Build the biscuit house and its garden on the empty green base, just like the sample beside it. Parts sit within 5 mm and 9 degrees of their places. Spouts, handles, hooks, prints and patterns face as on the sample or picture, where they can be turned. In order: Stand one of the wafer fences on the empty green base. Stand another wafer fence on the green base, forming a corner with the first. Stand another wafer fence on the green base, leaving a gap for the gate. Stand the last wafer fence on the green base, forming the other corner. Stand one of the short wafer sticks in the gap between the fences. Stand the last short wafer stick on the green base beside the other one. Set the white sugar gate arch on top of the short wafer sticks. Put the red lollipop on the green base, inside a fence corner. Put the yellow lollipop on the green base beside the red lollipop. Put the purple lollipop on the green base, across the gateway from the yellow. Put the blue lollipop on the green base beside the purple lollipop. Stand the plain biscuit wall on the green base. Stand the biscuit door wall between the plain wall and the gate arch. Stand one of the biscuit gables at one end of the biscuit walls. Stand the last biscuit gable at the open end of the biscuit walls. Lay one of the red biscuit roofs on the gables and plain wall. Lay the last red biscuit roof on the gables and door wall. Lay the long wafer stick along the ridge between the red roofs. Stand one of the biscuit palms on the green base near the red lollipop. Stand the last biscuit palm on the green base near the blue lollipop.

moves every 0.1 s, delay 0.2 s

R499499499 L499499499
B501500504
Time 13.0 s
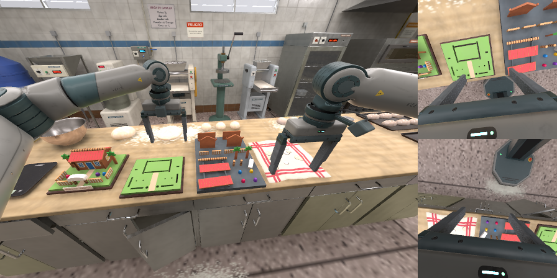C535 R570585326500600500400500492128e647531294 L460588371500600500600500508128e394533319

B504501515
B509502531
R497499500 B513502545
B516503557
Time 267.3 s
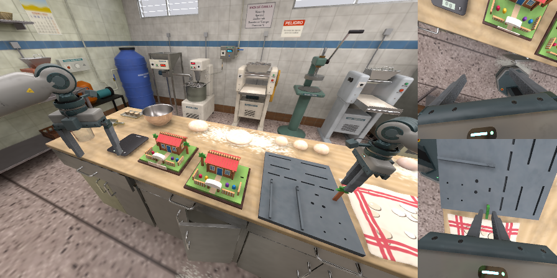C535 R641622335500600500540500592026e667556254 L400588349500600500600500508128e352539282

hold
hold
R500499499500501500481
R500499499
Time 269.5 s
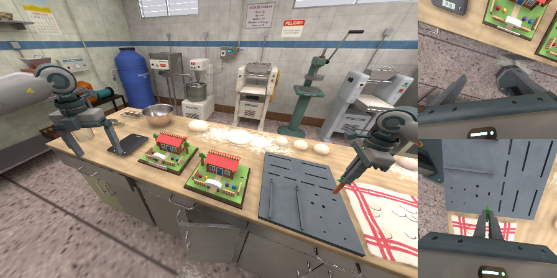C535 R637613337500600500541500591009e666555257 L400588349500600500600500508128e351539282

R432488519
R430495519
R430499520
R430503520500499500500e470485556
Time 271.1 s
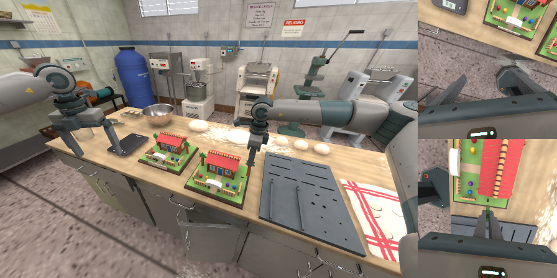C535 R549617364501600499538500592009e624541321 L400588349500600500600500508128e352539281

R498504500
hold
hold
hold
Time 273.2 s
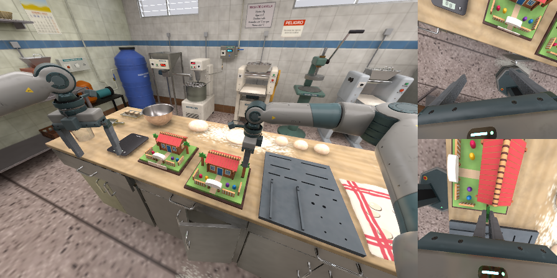C535 R546620365500600500538500592009e620543325 L400588349500600500600500508128e352539281

R500506499
R501506499
R501505499
R501505499
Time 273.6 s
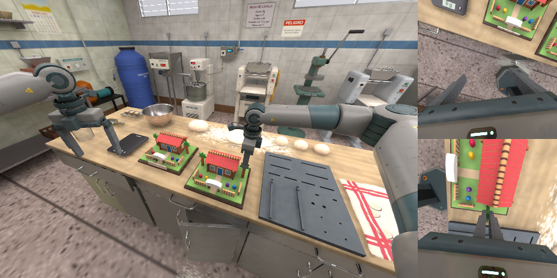C535 R546622365500600500538500592009e620545325 L400588349500600500600500508128e352539281

R501505499
R500504499
hold
hold
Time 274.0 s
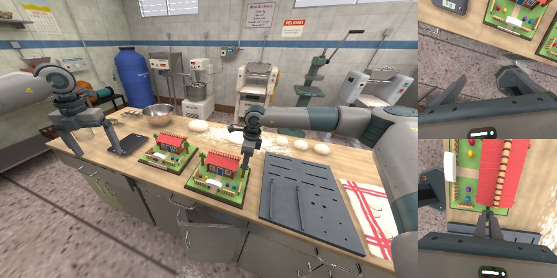C535 R546624365500600500538500592009e620546325 L400588349500600500600500508128e352539281

R501500499500500500510
hold
hold
hold
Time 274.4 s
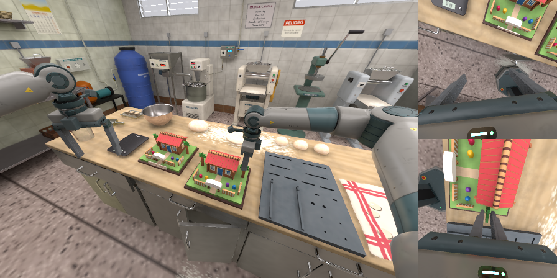C535 R546625365501600500538500592019e620546325 L400588349500600500600500508128e352539281

hold
hold
R500499499
hold
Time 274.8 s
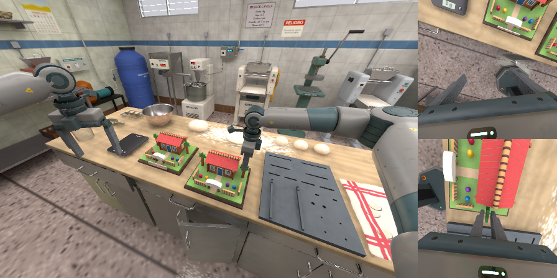C535 R546625365500600500538500592019e620546325 L400588349500600500600500508128e352539281

hold
R500494499
R501487499
R501479499
R501473499
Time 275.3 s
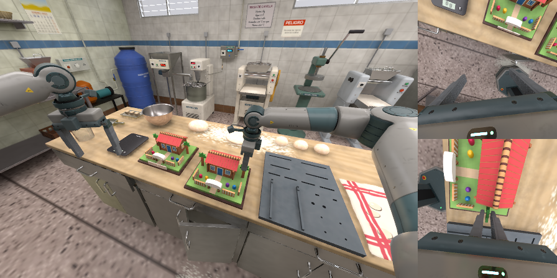C535 R546624365500600500538500592019e620546325 L400588349500600500600500508128e352539281

R502467498
R504461498500500500540e501480496
R509453498500500500540e504476493
R515447496500500500540e508474489
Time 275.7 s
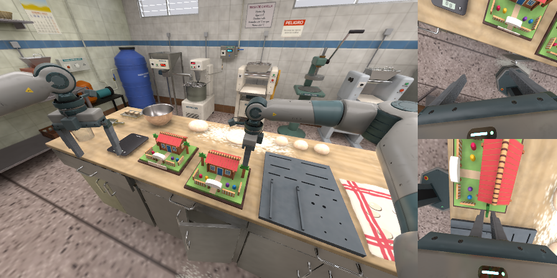C535 R546615365500600500538500592023e620542324 L400588349500600500600500508128e352539281

R520444495500500500540e510475487
R522446495500500500528
R522453495
R520463495
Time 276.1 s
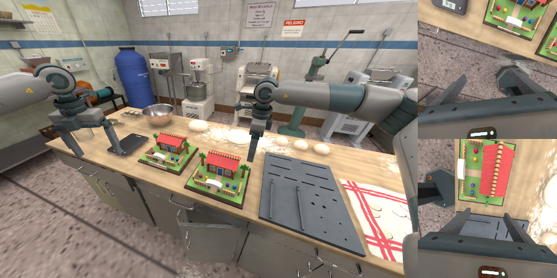C535 R551598365500600500538500592100e623534321 L400588349500600500600500508128e352539281

R515476496
R511487498
R507495498
hold
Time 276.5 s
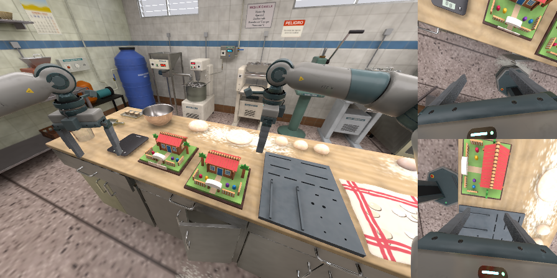C535 R557586364500600500538500592100e627529316 L400588349500600500600500508128e352539281

hold
hold
hold
hold
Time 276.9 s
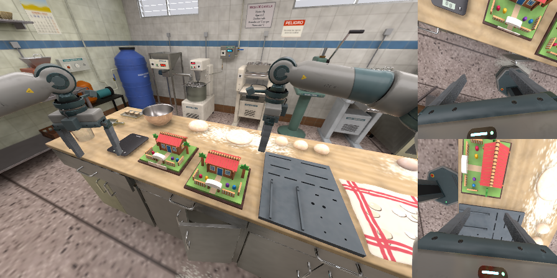C535 R558586363500600500538500592100e628529315 L400588349500600500600500508128e352539281

hold
hold
hold
hold
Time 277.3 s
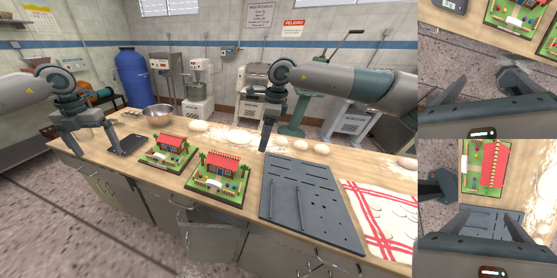C535 R558586363500600500538500592100e628528315 L400588349500600500600500508128e352539281

hold
hold
hold
hold
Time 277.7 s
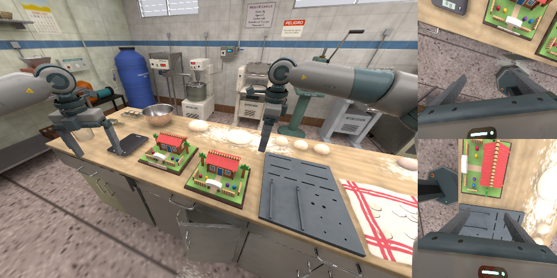C535 R558586363500600500538500592100e628528315 L400588349500600500600500508128e352539281

done
